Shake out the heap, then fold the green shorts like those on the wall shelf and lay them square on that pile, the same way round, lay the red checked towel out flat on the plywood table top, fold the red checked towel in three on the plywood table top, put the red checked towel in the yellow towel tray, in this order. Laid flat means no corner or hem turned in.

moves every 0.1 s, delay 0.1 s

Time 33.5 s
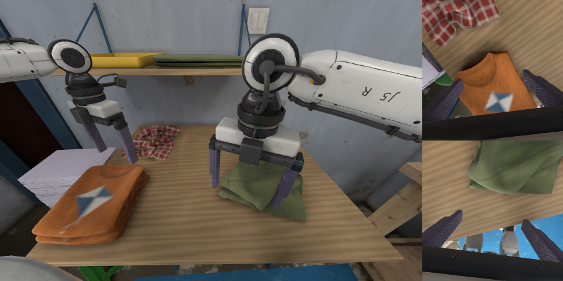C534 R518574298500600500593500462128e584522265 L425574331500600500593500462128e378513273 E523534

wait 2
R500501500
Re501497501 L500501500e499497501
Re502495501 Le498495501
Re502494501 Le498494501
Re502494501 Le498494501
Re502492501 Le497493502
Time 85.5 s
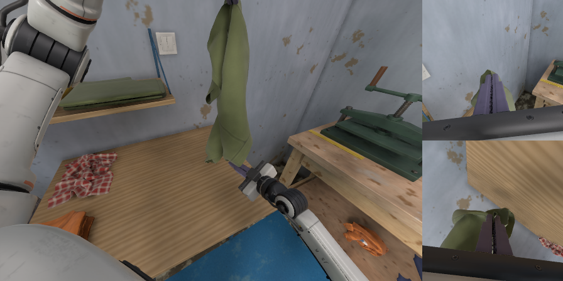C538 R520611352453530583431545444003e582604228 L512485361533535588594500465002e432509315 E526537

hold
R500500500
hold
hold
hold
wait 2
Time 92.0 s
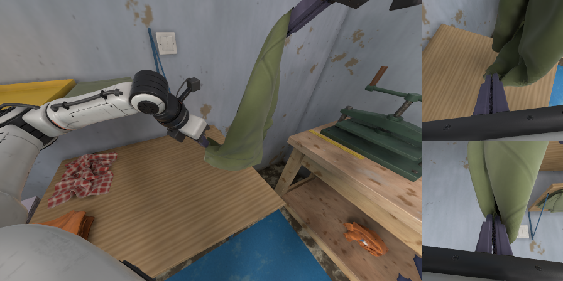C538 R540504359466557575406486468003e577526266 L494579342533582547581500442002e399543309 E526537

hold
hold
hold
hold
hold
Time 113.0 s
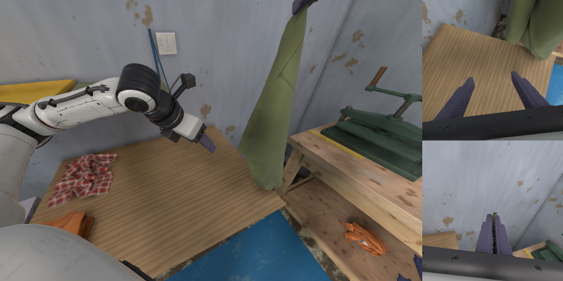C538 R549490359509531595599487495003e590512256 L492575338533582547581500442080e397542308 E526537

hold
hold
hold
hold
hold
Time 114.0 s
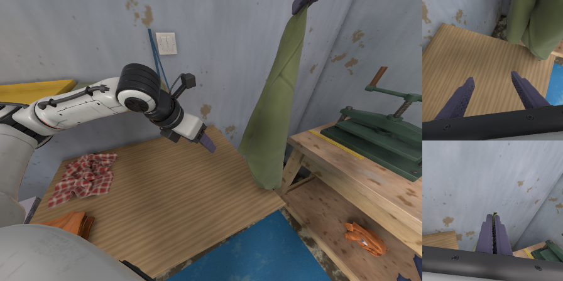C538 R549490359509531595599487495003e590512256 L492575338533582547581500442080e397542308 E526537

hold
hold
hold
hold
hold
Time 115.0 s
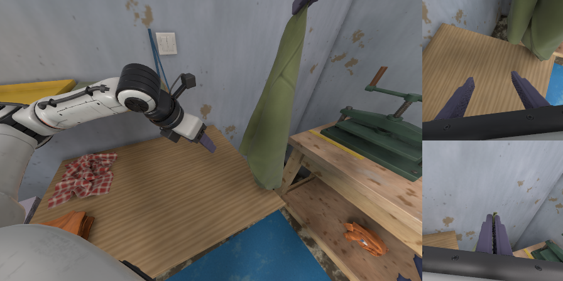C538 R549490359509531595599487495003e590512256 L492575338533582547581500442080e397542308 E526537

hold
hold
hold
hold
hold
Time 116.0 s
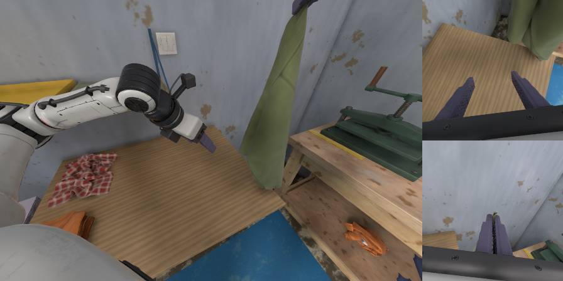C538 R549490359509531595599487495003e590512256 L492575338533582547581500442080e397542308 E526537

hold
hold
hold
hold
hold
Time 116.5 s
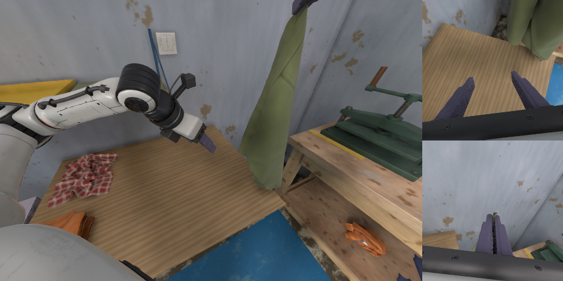C538 R549490359509531595599487495003e590512256 L492575338533582547581500442080e397542308 E526537

hold
hold
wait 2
R499499499500499501500 L502498501500501499500
R498498499500498502500 L505496502501503497497
R497498499499496504500 L508495503504505495500
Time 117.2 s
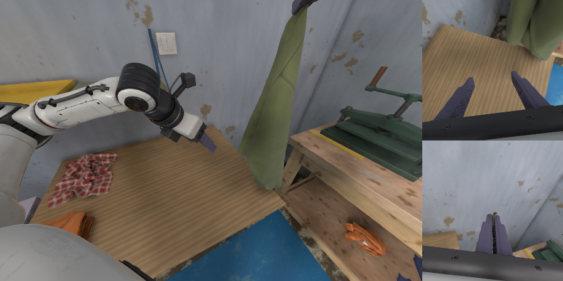C538 R549490359508531595599487495003e590512256 L492575338534582547581500442080e397542308 E526537

R495498499498494507500 L509493505506506493500
R494498499497492509500 L511492506506508491496
R493498498497491509500 L513491506507509490495
R493497498498491510500 L514490506507509490500
R492497498498491510500 L515489506507510490500
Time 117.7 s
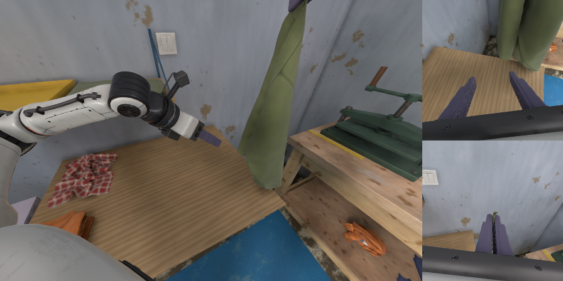C538 R546489358491536593600502509003e592514256 L498571341553570549571495430072e391543303 E526537

R493497498497491510500 L515488507508510490500
R492497498497490510500 L514489507508509490496
R492497498497490510500 L513489506507509489500
R493497498497491510500 L513489505507510489497
R492496497497491510500 L513489505508510490500
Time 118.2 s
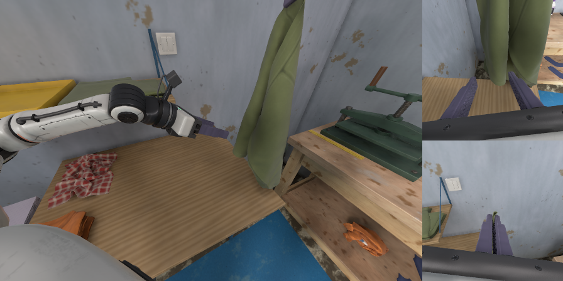C538 R542487357468537587594522526003e593517256 L506565345573551546556494418065e386545297 E526537

R492496497498491510500 L513489505508510490500
R493497498498491511500 L513489505507510490500
R493496498497491511500 L512489505507509490496
R494496498497492509500 L511490504506508490500
R494497497498493507500 L509492503506507492500
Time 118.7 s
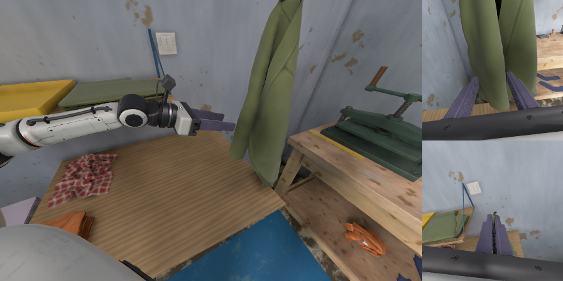C538 R538485356447533578583541539003e592520258 L513559348588530537540497408061e384546295 E526537

R496498498499495505500 L507493503504505494500
R498498499499497504500 L505495502502503496500
hold
R499499499 L500499500501500500500
hold
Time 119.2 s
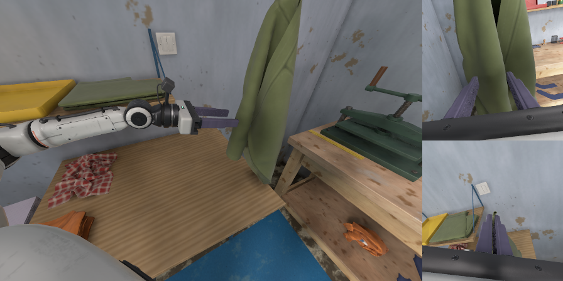C538 R536485355440531574577548543003e591521259 L516556349592521532533499406061e385547296 E526537

hold
hold
hold
L500500499
hold
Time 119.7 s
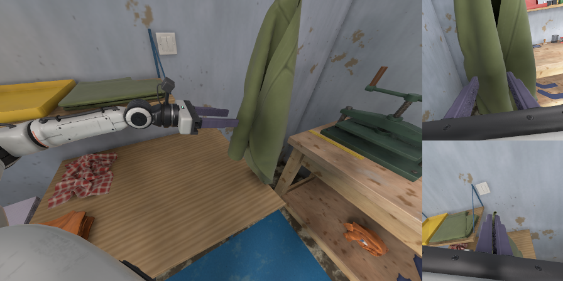C538 R536485355440531574577548543003e591521259 L516556349592521533533500406061e385547296 E526537

hold
L500500500
hold
hold
hold
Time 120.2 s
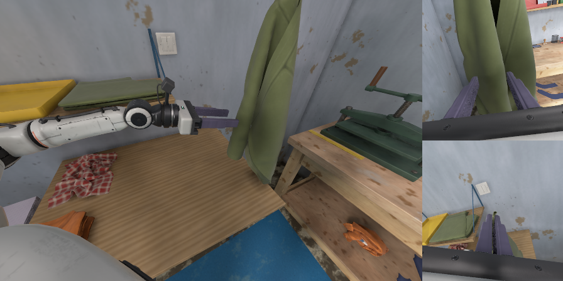C538 R536485355440531574577548543003e591521259 L516556349592521533533500406061e385547296 E526537

hold
hold
hold
hold
hold
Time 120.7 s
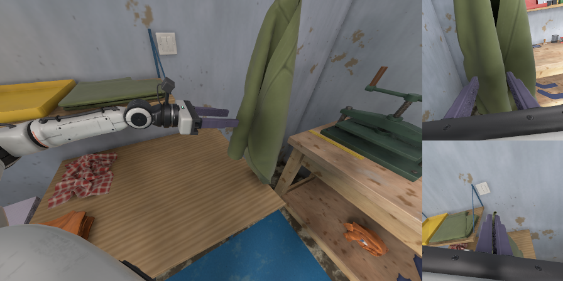C538 R536485355440531574577548543003e591521259 L516556349592521533533500406061e385547296 E526537

hold
hold
hold
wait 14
L500499500
L501494499
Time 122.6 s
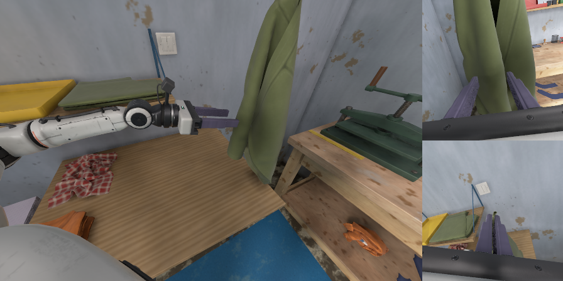C538 R536485355440531574577548543003e591521259 L516556349592521533533500406061e385547296 E526537

L501487499500500500496
L501481498500500499500
L502477498500500499494
L503474497501500499500
L503471498e504492505
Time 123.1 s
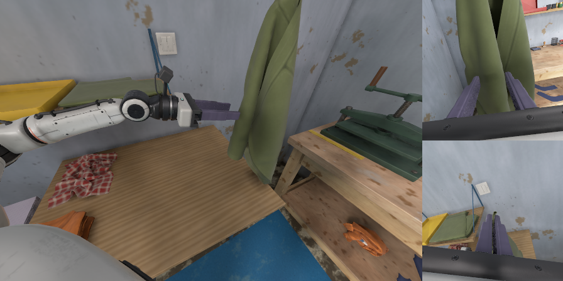C538 R536485355440531574577548543003e591521259 L517549348592520533533500406055e386546297 E526537

L502470497
L502470497500500499496
L502473498
L502475498501500499500
L502479498
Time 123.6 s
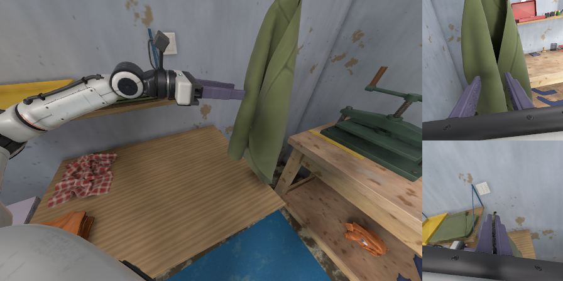C538 R536485355440531574577548543003e591521259 L518533347593519533534500406051e388543300 E526537

L501485499500500499500
L500491499
L500497500
hold
hold
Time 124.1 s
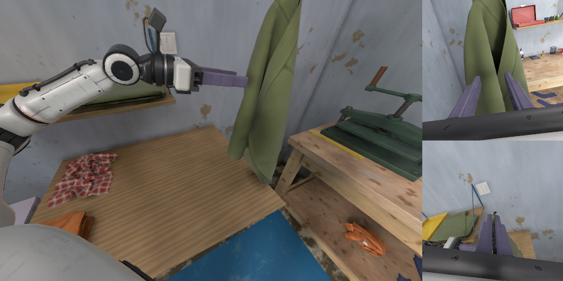C538 R536485355440531574577548543003e591521259 L518526347593518533534500406051e390542302 E526537

hold
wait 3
L501498499500502501500
L503495498500503501500
L505493498500506503500
L505492497500509504503
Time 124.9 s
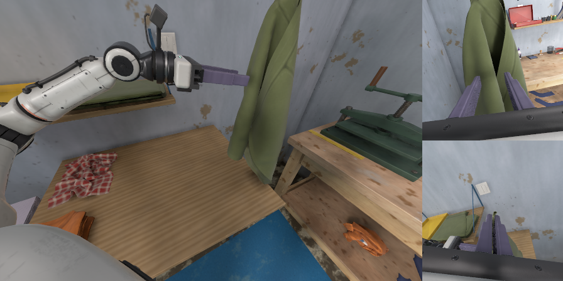C538 R536485355440531574577548543003e591521259 L519525346594519530530500405051e391542303 E526537

L506489496501511505500
L507487495501512506500
L508486494500513506500
L508487494500513506500
L507487495500512505500
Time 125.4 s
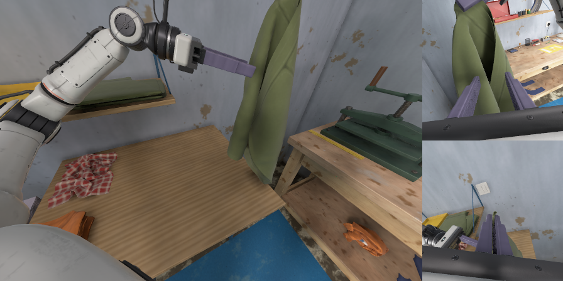C538 R536485355440531574577548543003e591521259 L523518344595529508508503400054e400540310 E526537

L507487495500512505503e526486513
L507486494500513506500
L507486494501513506500
L507487495500512506500
L506488496500512506503
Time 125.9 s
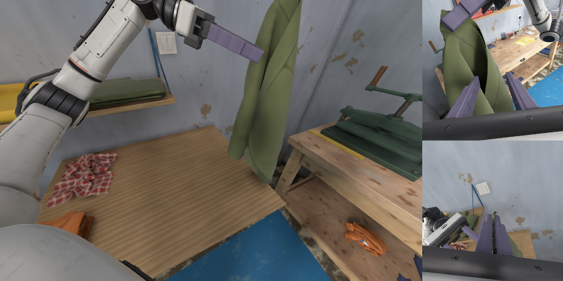C538 R536484355440531574577548543003e590521259 L527511341591539485483502402057e416533318 E526537

L505489496500511505500
L504491496500510504500
L503493497500507503500
L503494498501504502500
hold
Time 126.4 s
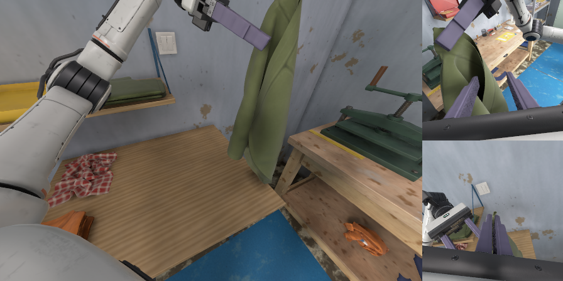C538 R536484355440531574577548543003e590521259 L529506339583546469465500406060e431525320 E526537

L500499499
hold
hold
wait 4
L503501500
L505502499
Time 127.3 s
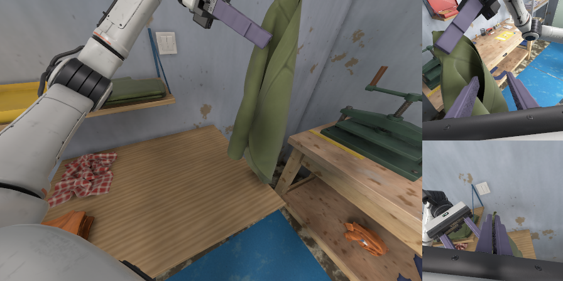C538 R536484355440531574577548543003e590521259 L529505338583547469465501406060e433523320 E526537

L507504498
L509505497
L511506496
L513507495
L514507495
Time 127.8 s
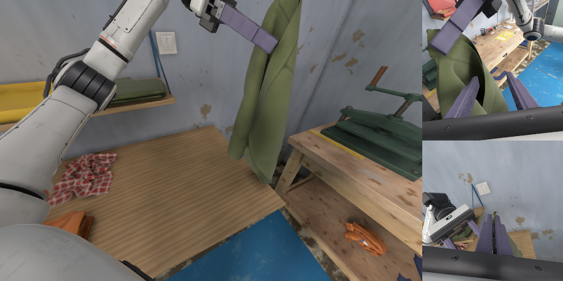C538 R536484355440531574577548543003e590521259 L534507337583547469465500406060e434525321 E526537

L514507495499499501500
L513508496
L512508496500500500489
L509509498500498500500e496503500
L507510500500496500472
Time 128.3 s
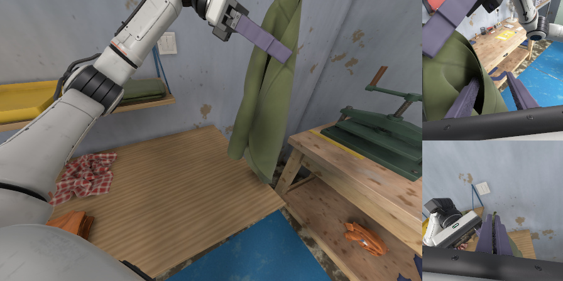C538 R536484355440531574577548543003e590521259 L541512335583547469465499406060e437527322 E526537

L503510502500494500500
L501512504500492500484
L499513504500492499500
L497514504500492500500
L496515503500492500500
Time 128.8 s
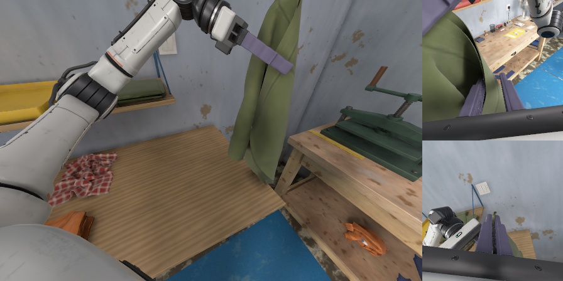C538 R536485355440531574577548543003e591521259 L543518336586547479477500403031e431530321 E526537

L497516503500492500500
L497517504500492500497
L496516504500493500500
L496515503500493500500
L497515503500492500500
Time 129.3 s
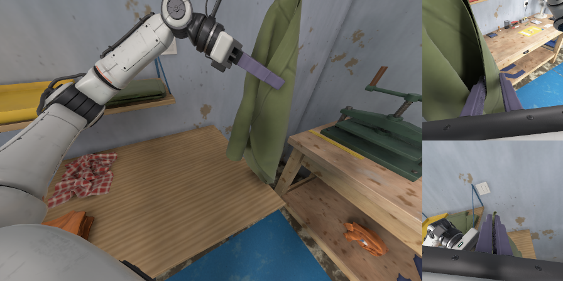C538 R536485355440531574577548543003e591521259 L541527338588547492492500400028e422535320 E526537

L497513503500493500500e488499496
L497511503500494500500
L497508502500496500500
L498507501500498500500
hold
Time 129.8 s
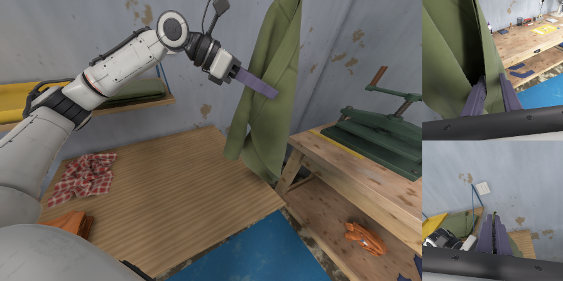C538 R536484355440531574577548543003e590521259 L539533340588547503504500400028e416536318 E526537

hold
L500500499
hold
hold
hold
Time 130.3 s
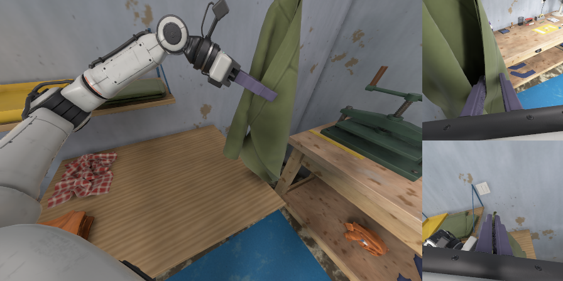C538 R536484355440531574577548543003e590521259 L539534340588547504504500400028e415536318 E526537

hold
hold
hold
hold
hold
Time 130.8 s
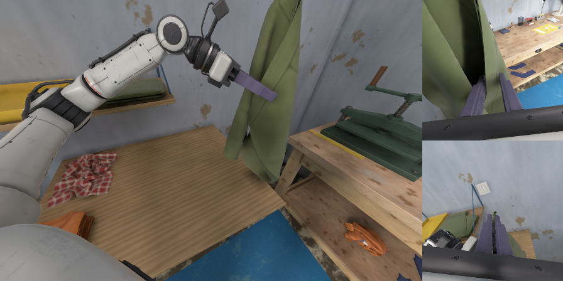C538 R536484355440531574577548543003e590521259 L539534340588547504504500400028e415536318 E526537

hold
hold
hold
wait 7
L499503500
L499506500500499501497
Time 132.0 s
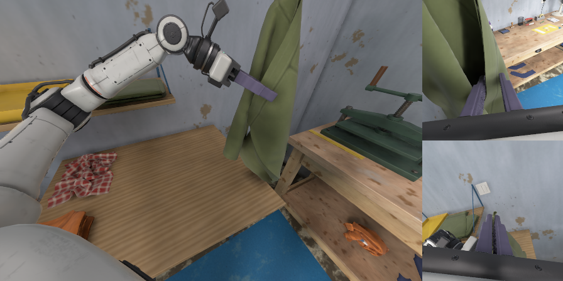C538 R536484355440531574577548543003e590521259 L539534340588547504504500400028e415536318 E526537

L498509500500499501496
L498511500500500501509
L497514501
L496516501
L496516500500500501500
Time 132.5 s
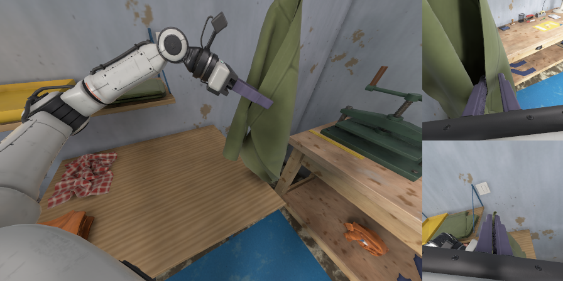C538 R536484355440531574577548543003e590521259 L538541340588548504505500400026e413538317 E526537

L496516500500500501497
L497516500500500501500
L497516500
L497514501500500501490
L497513501
